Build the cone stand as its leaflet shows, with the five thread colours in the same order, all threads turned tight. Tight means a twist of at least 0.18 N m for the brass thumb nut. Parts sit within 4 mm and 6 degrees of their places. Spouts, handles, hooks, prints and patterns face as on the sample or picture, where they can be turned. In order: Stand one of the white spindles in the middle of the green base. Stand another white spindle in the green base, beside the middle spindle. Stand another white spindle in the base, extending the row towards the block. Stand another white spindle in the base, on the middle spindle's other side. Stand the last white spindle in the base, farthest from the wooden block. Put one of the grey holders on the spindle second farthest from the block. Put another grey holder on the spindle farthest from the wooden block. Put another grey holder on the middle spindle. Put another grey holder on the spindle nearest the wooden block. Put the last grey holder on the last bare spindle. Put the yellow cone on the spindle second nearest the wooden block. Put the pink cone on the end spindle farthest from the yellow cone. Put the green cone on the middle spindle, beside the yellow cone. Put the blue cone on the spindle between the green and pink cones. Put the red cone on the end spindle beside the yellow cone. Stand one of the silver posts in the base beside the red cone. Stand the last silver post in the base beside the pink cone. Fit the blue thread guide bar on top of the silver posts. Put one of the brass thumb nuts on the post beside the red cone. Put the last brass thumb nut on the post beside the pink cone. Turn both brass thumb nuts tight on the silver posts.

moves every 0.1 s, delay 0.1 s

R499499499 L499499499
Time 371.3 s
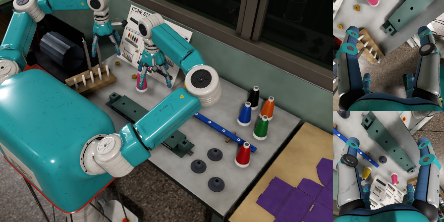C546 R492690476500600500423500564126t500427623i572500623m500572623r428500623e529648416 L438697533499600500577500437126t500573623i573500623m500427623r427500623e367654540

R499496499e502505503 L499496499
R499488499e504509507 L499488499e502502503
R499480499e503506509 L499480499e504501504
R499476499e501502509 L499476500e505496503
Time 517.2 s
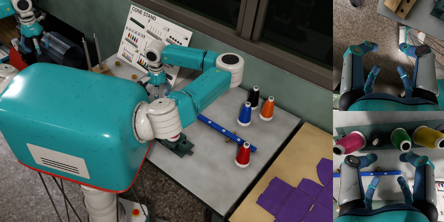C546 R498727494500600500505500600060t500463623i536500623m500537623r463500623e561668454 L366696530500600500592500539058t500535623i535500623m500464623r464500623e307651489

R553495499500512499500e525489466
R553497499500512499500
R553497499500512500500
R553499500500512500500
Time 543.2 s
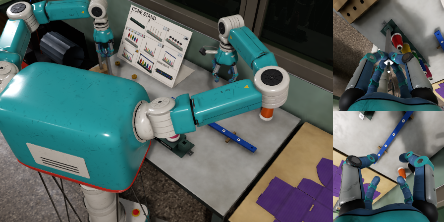C546 R558696484500600500577500564057t500464623i536500623m500535623r464500623e577649415 L437705530500600498566501575007t500509623i509500623m500489623r488500623e365656523

L499504499t499471477m499540462
L499504499t499471477m499540462
L500503499t499471477m499540462
L500503499t499471477m498540462
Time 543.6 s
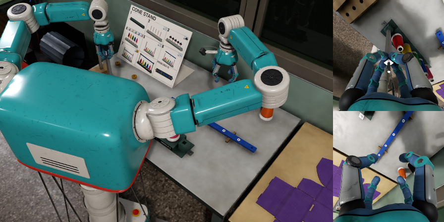C546 R558696484500600500577500564057t500464623i536500623m500535623r464500623e577649415 L437707530500600498566501575007t500509623i509500623m500489623r488500623e365657524

L500504499t499471477m498540462
L499505499t499471477m498540462
L499506499t499471477m498540462
L499507500t499471477m498540462
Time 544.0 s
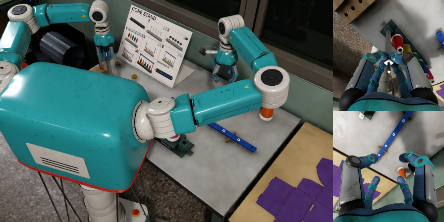C546 R558696484500600500577500564057t500464623i536500623m500535623r464500623e577649415 L437709530500600498566501575007t500509623i509500623m500489623r488500623e365658524

L499508500t499471477m498540462
L499508500t499471477m498540462
L499508500t499471477m498540462
L499509500t499471477m498540462
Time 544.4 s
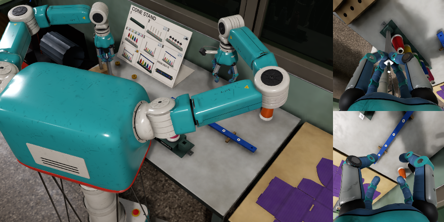C546 R558696484500600500577500564057t500464623i536500623m500535623r464500623e577649415 L437711531500600498566501575007t500509623i509500623m500489623r488500623e365659524

L499509499t499471477m498540462
L499509499t499471477m498540462
L499509500t499471477m498540462
L499509500t499471477m498540462
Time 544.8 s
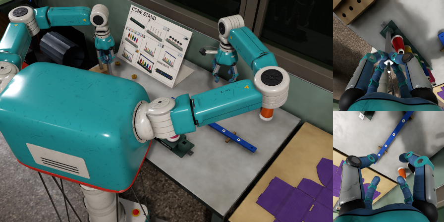C546 R558696484500600500577500564057t500464623i536500623m500535623r464500623e577649415 L437713531500600498566501575007t500509623i509500623m500489623r488500623e365661524

L499509499t499471477m498540462
L499509499t499471477m498540462
L499509500t499471477m498540462
L499509500t499471477m498540462
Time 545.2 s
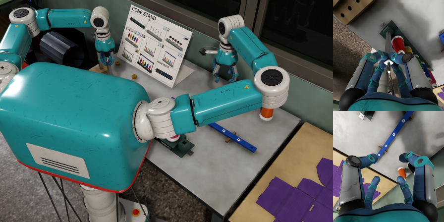C546 R558696484500600500577500564057t500464623i536500623m500535623r464500623e577649415 L437716531500600498566501575007t500509623i509500623m500489623r488500623e365662524

L499509499t499471477m498540462
L499509499t499471477m498540462
L499509499t499471477m498540462
L499511499t499471477m498540463
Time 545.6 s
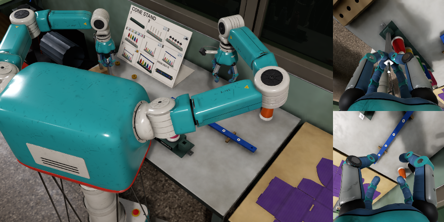C546 R558696484500600500577500564057t500464623i536500623m500535623r464500623e577649415 L437718531501600499566501575007t500509623i509500622m500489623r488500623e365663524

L499513500t500470476m500540461r538500464
L498515500
L499499500500500500500
L498499500499500501500
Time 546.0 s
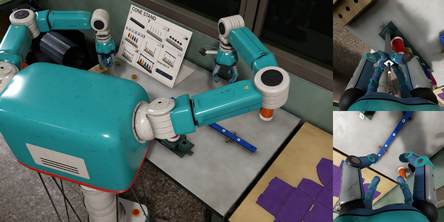C546 R558696484500600500577500564057t500464623i536500623m500535623r464500623e577649415 L437717531501600499566500575007t500509623i509500622m500489623r488500623e365663524

hold
hold
hold
L500500499
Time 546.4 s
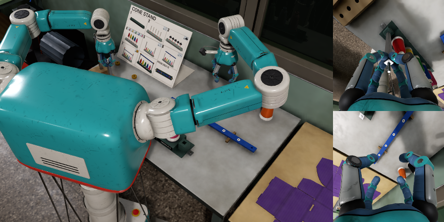C546 R558696484500600500577500564057t500464623i536500623m500535623r464500623e577649415 L437717531501600498566501575007t500509623i509500622m500489623r488500623e365663524

L499500499t500479486i472500479m500530478r529500479
L499501499t500495497i492500496m500508496r508500496
Lt500501500i501500500m500499500r499500500
L499501499t500502500i502500500m500498500r498500500
Lt500503499i503500499m500497499r497500499
L500500499t500505499i505500499m500496499r496500499
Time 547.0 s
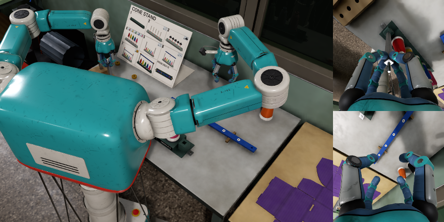C546 R558696484500600500577500564057t500464623i536500623m500535623r464500623e577649415 L437718531500600498566501575012t500512623i511500623m500486624r485500623e365663524

L500493499t500515500i515500500m500487500r486500500
L500480499t500512500m500489500r488500500
L498470499t500508500i510500501r493500501
L494468499t500502500
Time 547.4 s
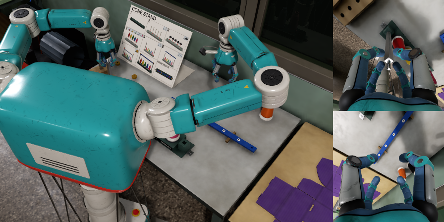C546 R558696484500600500577500564057t500464623i536500623m500535623r464500623e577649415 L437713531500600498566501575035t500525623i523500623m500476623r475500623e365659524

L488472499
L475478499500499500500
L463482500500498500500
L454484500500496500500
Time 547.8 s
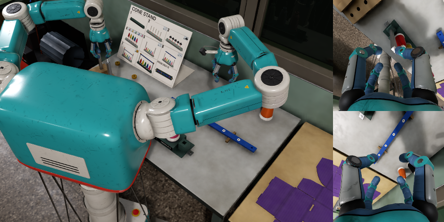C546 R558696484500600500577500564057t500464623i536500623m500535623r464500623e577649415 L429702531500600498565501576038t500526623i525500623m500474623r474500623e355654522

L451485501500495500500
L450486501500495501500
L450487501500496501500
L450489501500496501500
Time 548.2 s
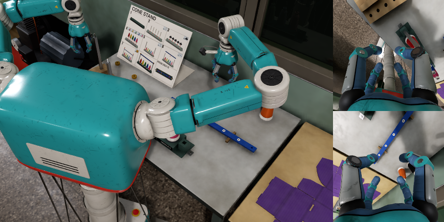C546 R558696484500600500577500564057t500464623i536500623m500535623r464500623e577649415 L408696531500600499560501580038t500526623i525500623m500474623r474500623e335651515

L449490502501495500500
L449492503501495500500
L449495503500495500500
L449498504500495501500
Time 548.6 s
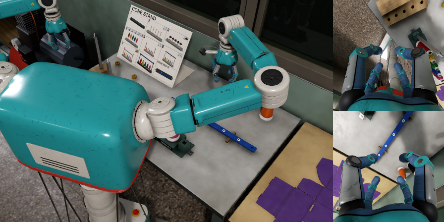C546 R558696484500600500577500564057t500464623i536500623m500535623r464500623e577649415 L386693532500600500554500584038t500526623i525500623m500474623r474500623e318649502

L449501506500496501500
L450504507500496500500
L450507507500495500500
L450509508501495501500
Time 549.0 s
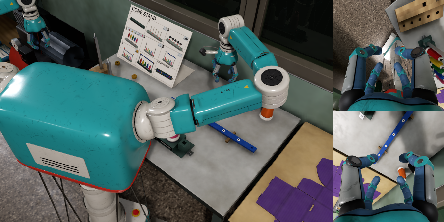C546 R558696484500600500577500564057t500464623i536500623m500535623r464500623e577649415 L363694535500600499548500588038t500526623i525500623m500474623r474500623e306647488

L450510509501495501500
L451510509500496500500
L453509508500496500500
L460506506
